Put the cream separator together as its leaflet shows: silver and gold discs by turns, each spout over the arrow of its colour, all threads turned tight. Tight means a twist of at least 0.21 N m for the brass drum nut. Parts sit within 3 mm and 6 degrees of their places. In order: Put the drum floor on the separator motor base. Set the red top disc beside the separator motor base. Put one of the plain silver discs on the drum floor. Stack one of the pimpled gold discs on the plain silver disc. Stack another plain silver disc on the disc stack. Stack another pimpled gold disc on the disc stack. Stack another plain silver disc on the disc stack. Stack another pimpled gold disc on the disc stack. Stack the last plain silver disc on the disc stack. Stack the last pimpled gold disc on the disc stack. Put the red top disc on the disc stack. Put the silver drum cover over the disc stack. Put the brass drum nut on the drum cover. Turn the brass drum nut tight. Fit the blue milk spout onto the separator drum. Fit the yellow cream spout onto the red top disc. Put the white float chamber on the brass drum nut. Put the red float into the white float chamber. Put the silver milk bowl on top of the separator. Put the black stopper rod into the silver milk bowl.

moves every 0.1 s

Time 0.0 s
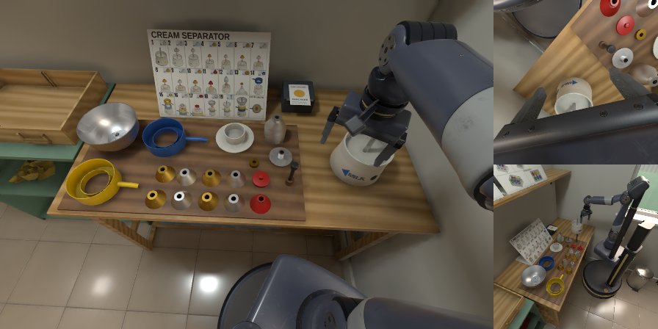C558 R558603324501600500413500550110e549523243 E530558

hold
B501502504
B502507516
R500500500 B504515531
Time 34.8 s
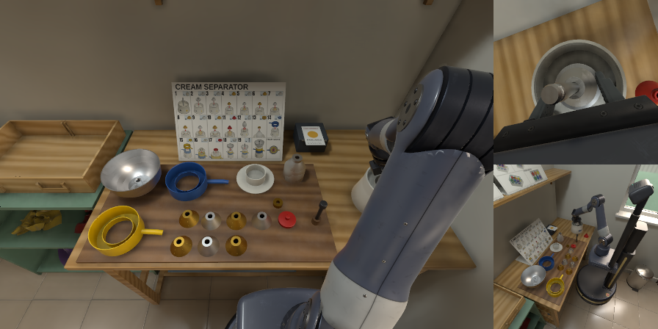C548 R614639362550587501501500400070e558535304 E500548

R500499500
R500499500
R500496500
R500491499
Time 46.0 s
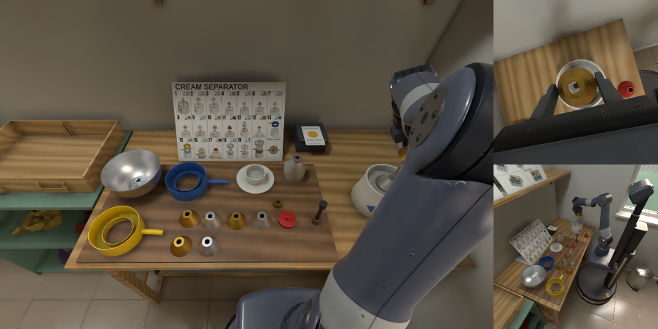C548 R614607362549587500501500400064e551528290 E500548

R503528503
R500526500
R500517499
R500508499
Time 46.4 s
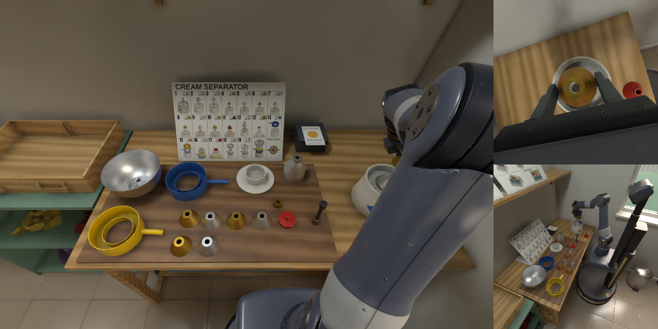C548 R614617362550587500501500400064e553529294 E500548

R500502499
hold
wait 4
R499499500500500499500
hold
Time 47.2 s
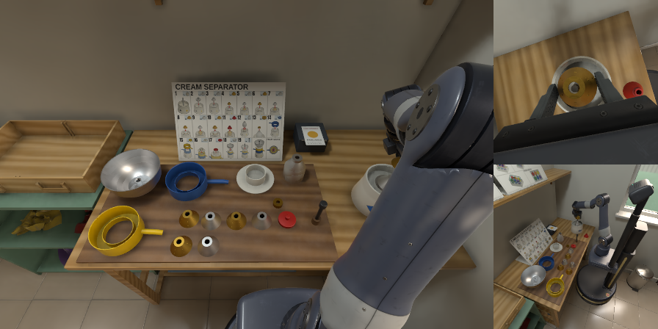C548 R614617362550587500501500400064e553529294 E500548

hold
R500500499
hold
R500501499
R500502500
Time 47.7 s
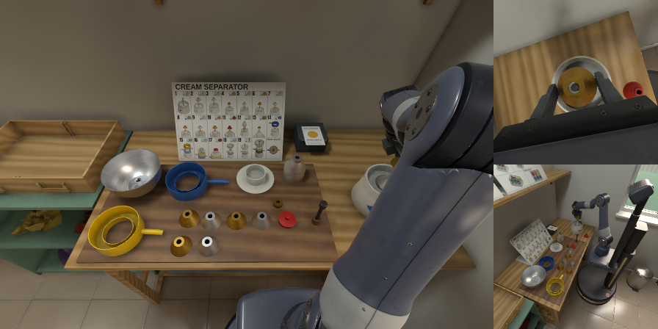C548 R614618362550586500501500400064e553529294 E500548

R500506500
R500511500
R500518500
R500524499
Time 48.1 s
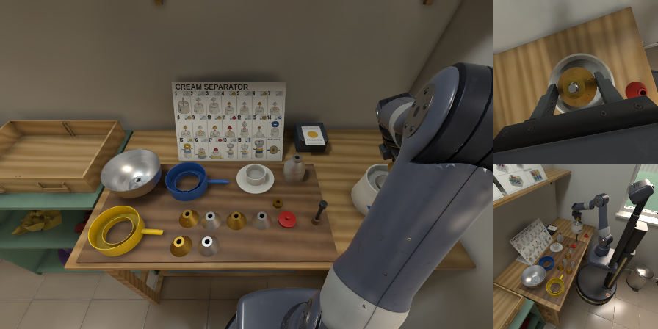C548 R614624363550586500501500400064e554530297 E500548

R499527499
R500528499
R500526499
R500519499
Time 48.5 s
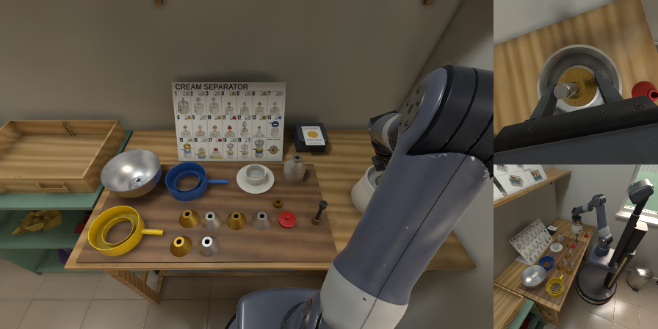C548 R614635362550586500501500400064e557533302 E500548

R499512499
R499508499
R500505499
hold
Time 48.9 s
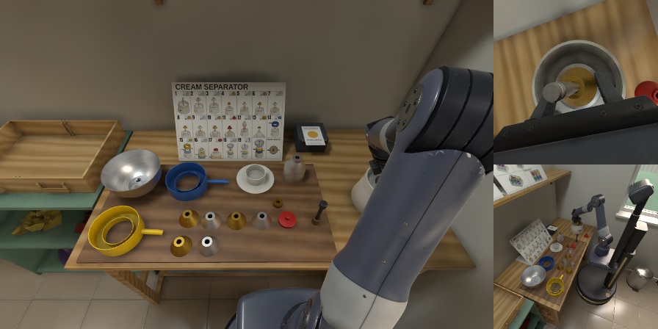C548 R614638363550586501501500400064e558534304 E500548

hold
R500501499500500500510
hold
hold
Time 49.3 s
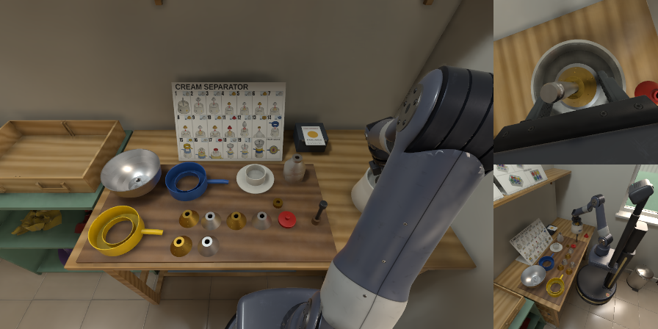C548 R614639362550586500501500400074e558535304 E500548

hold
R500495500
R500489500
R497480499
R490472497
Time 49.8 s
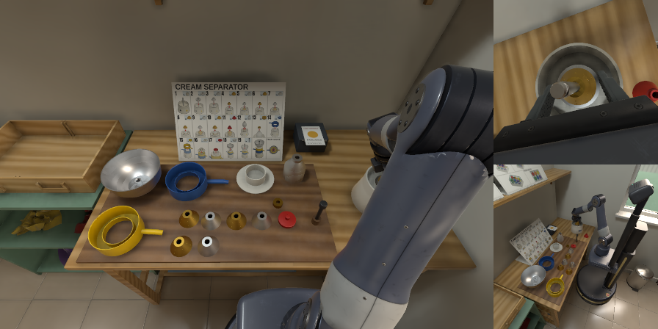C548 R613634362550586501501500400074e556533302 E500548

R478472494500500500494
R465479490
R454489487500500500494
R448498485500500499494
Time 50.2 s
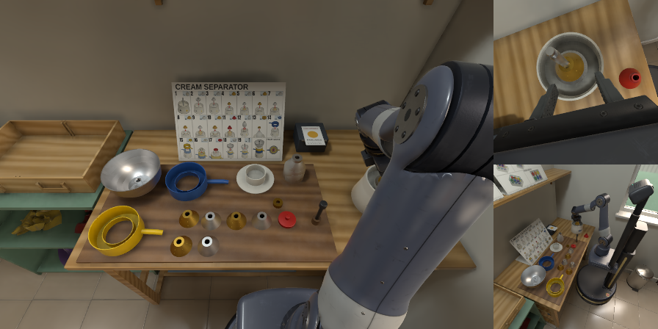C548 R599625358551586501501500400065e548528292 E500548

R447505485500500499494
R446507485500500500494
R446507485499501500494
R446508485499501500494
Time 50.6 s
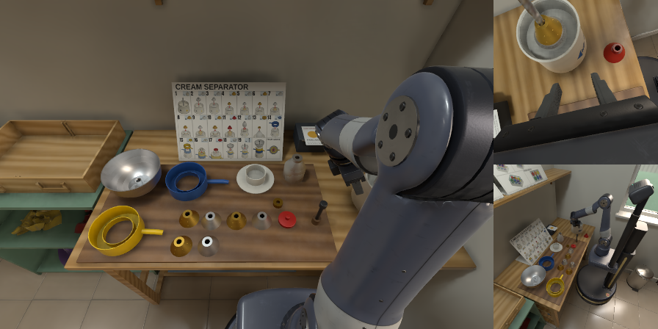C548 R576628352552585501501500400053e541526286 E500548

R446508485500500500494
R446508484500500500494
R446508485
R446508485499500500500
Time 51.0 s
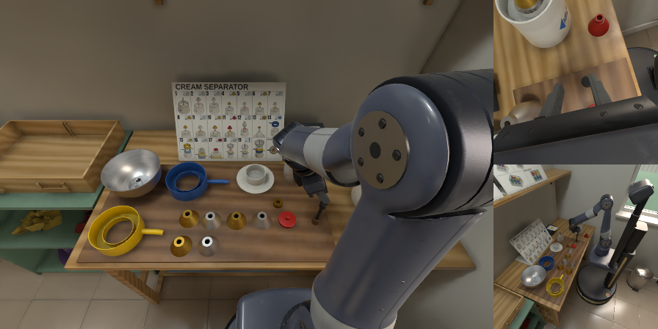C548 R553631346553585501501501400044e535525284 E500548

R447509485
R446509485500500500500
R446508485
R446508485500501500500
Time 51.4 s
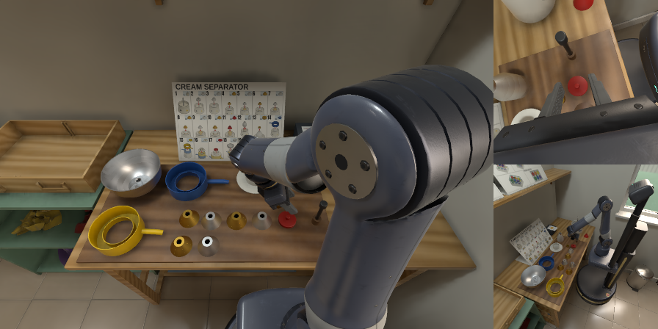C548 R530634339554584502502501400044e527526286 E500548

R446509485
R446509486499500500500
R446509485
R446509485500500500500
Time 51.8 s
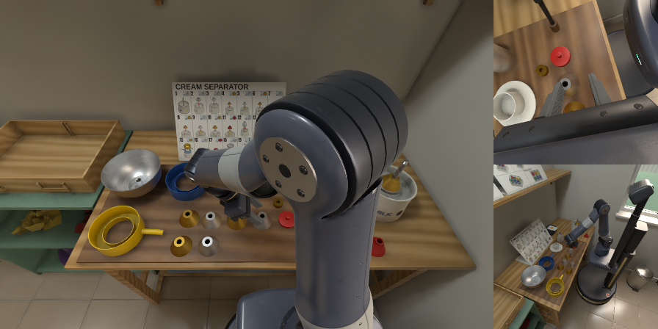C548 R507638333555584501502500400044e515530289 E500548

R447508485
R446509485500501500500
R446510485
R446512486499500500500
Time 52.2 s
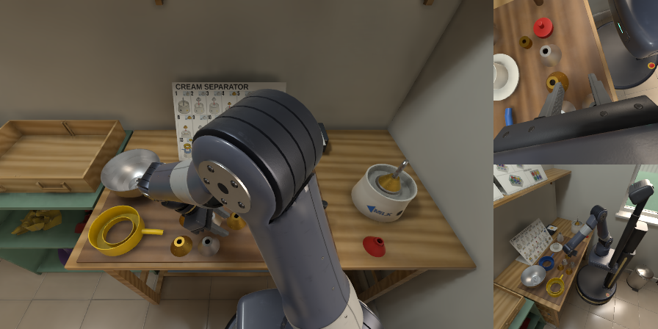C548 R484641326555583501501501400044e501535290 E500548

R451515487499500500500
R459520488
R472520492500500500500
R486519496
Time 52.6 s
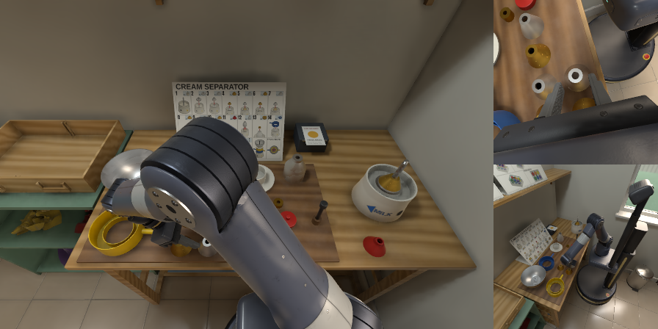C548 R466648321556583501501500400044e488544291 E500548

R495513499
R500506500
hold
hold
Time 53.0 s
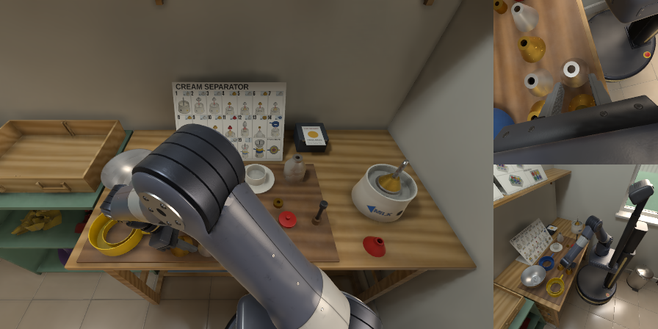C548 R465652321556583501501500400044e486546292 E500548

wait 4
R501499500
hold
hold
hold
R503505501
R505512502
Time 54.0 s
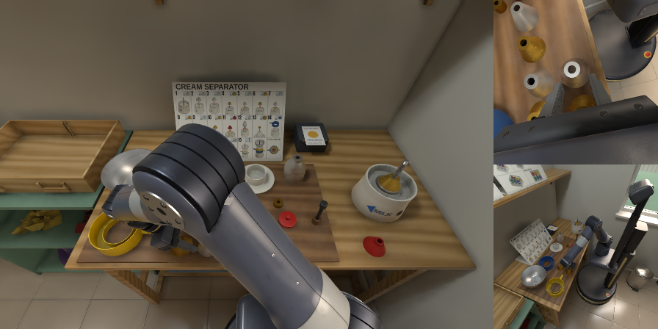C548 R465654321556583501501500400044e486546292 E500548

R504519502
R504522501
R509516499
R517506498
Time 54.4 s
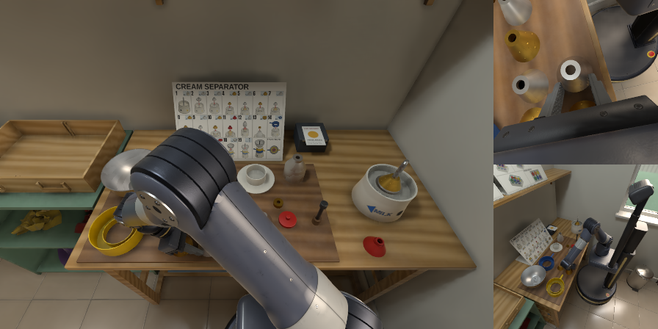C548 R468661322556583501501500400044e483549295 E500548

R528500497
R538500497
R543499497
R543499497
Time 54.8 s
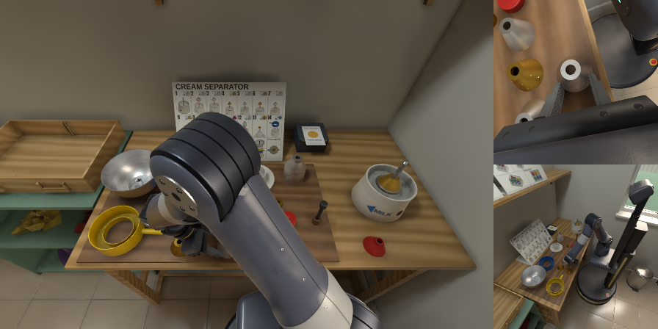C548 R484661321556583501501500400044e490544295 E500548

R543498497
R543499497
R544499498
R543499499
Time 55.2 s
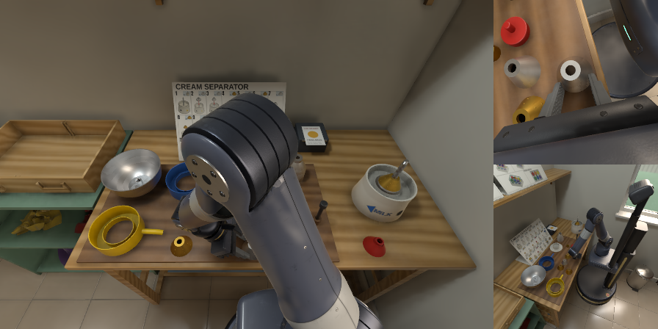C548 R503661320556583501501500400044e499539295 E500548

R542499499
R543499499
R544499500
R543499500
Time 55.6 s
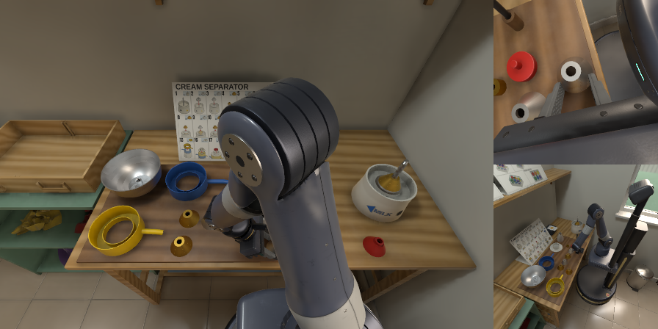C548 R521661320556583501501500400044e508535297 E500548

R543499500
R543499500
R543500501
R543500501
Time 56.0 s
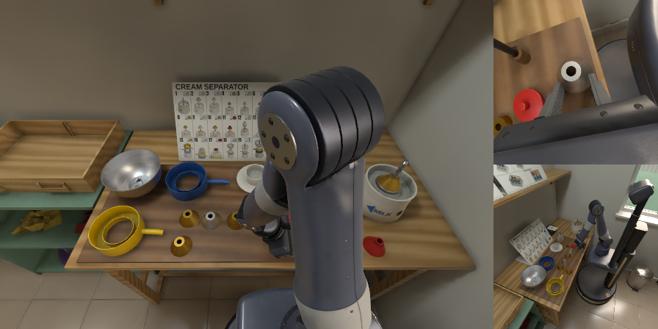C548 R540661320556583501501500400044e518533299 E500548

R544499502
R543499502
R539500502
R534500502
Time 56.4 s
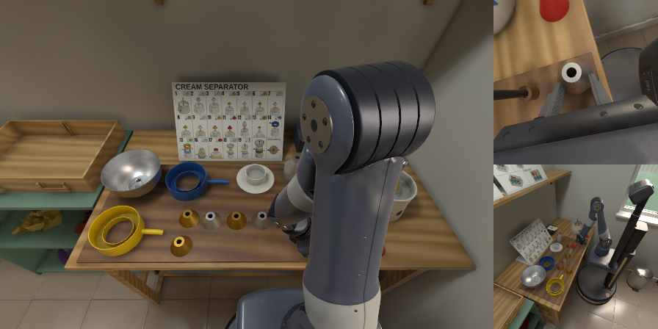C548 R557661321556583501501500400044e528531300 E500548

R526501502
R519500502
R515499501
R512499501
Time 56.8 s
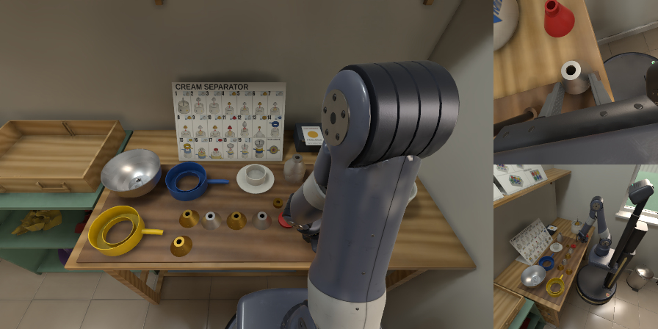C548 R565661322556583501501500400044e534531301 E500548

R507500500
hold
hold
hold
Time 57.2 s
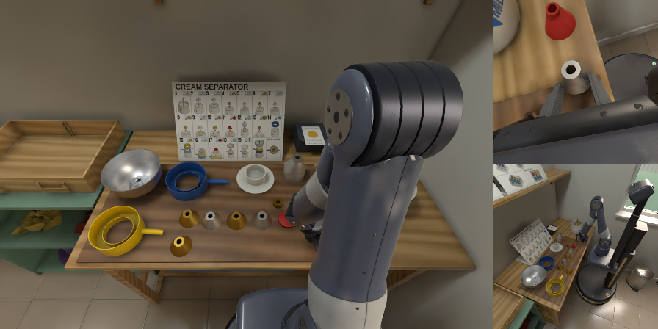C548 R566661322556583501501500400044e535531301 E500548

R501500500
hold
hold
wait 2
R500500500500500500530
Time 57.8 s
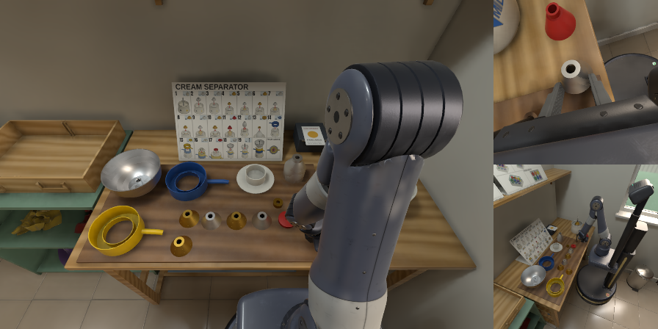C548 R566661322556583501501500400044e535531302 E500548

hold
hold
hold
hold
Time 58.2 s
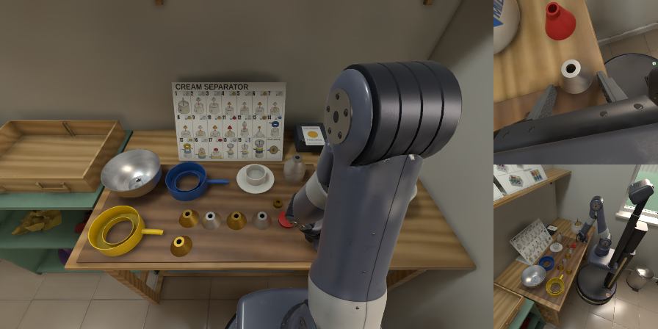C548 R566661322556583501501500400074e535531302 E500548

hold
R501500500500500502500
R503500500500500505500
R507501499500501509500
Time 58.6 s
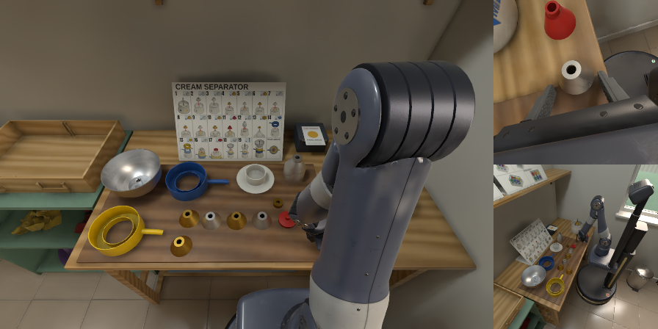C548 R567661322552585500501500400074e537531300 E500548

R510501499500501513500
R510502500500500515500
R510502500501500514500
R508504500501500511500
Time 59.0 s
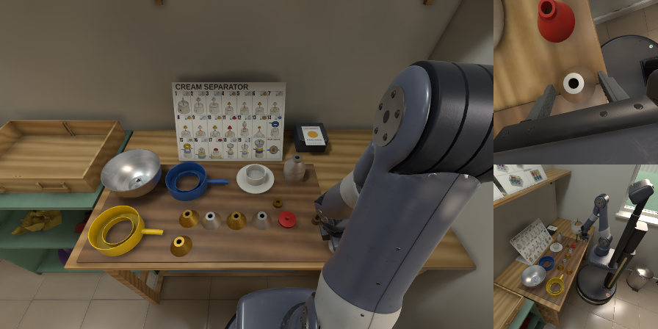C548 R571662322533594500501500400074e545528294 E500548

R505506501501499506500
R501507500500499502500
hold
hold
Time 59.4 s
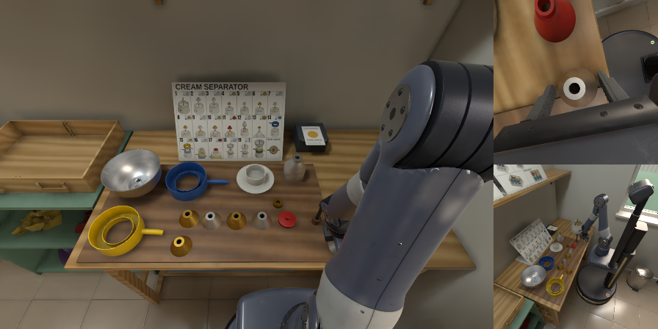C548 R571665322530595501501500400074e547529296 E500548

hold
R500500500500500500494
hold
R501500500500500500494
hold
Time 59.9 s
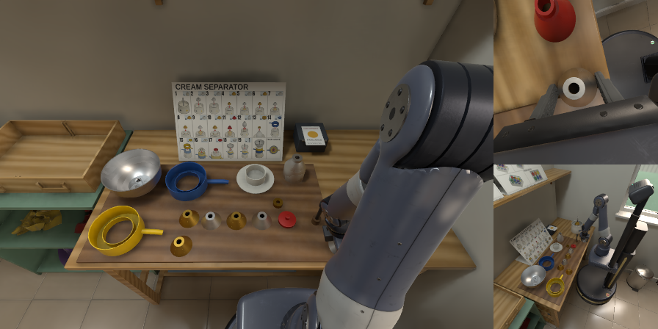C548 R571665322530595501502500400064e547529296 E500548

R500500500500500500494
hold
R500499499500500500494
hold
hold
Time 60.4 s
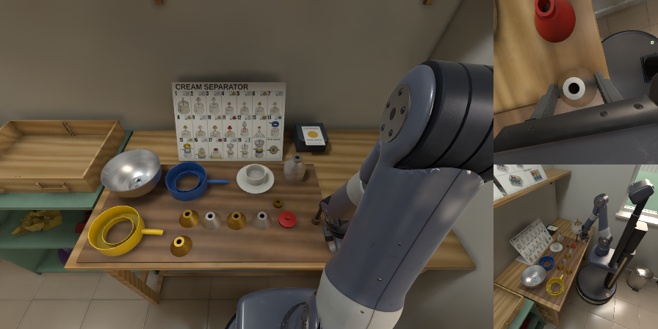C548 R571664322530595501501500400064e547529296 E500548

R500500500
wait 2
R501493500
R501485501
R503471503
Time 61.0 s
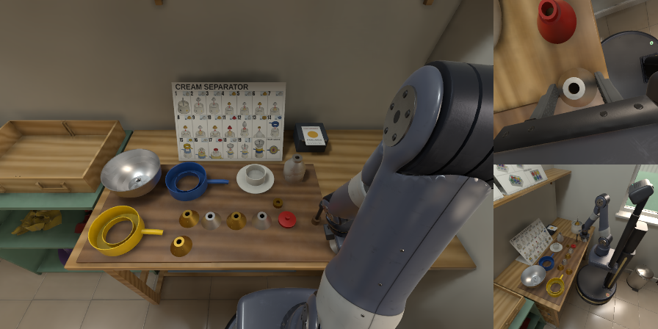C548 R571662322530595501501500400064e546528292 E500548

R506460505500500499500
R512453510
R517452516500500498500
R524455522500500496500
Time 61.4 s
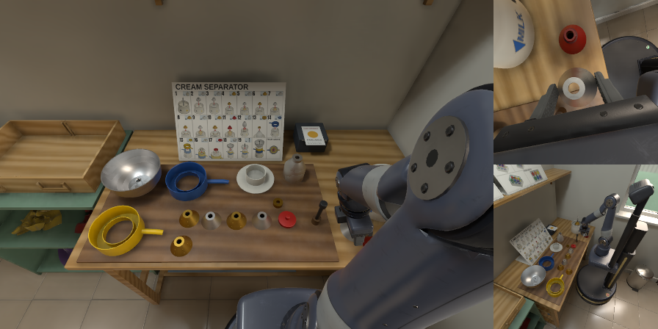C548 R576643326532595501501500400064e542523274 E500548

R529459526500500495500
R532463528500501495500
R533464530500500495500
R533466530500500495500
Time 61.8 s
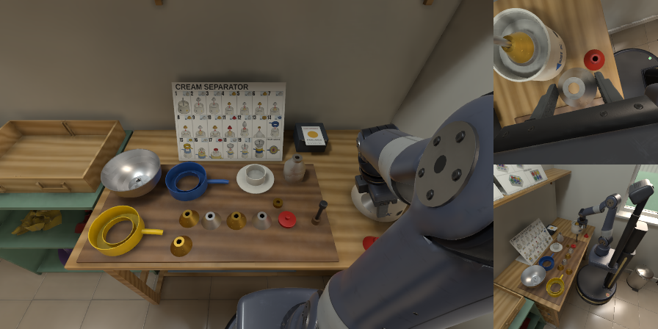C548 R589626338538593501501500400064e543523274 E500548

R533467530500500495500
R534466531500500495500
R533467530500500495500
R533470530500500494500
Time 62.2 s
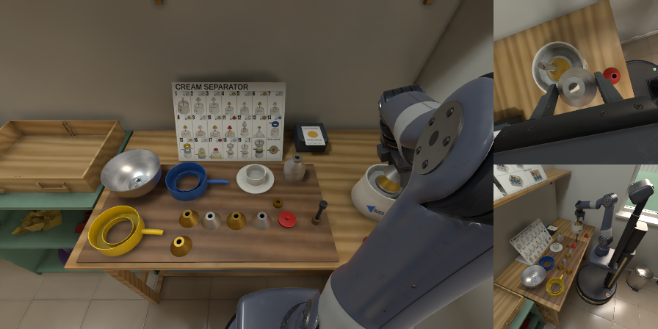C548 R603611351544590500501500400064e547525281 E500548

R531477528500500495500
R525491523500500496500
R518506515501500497500
R510519508
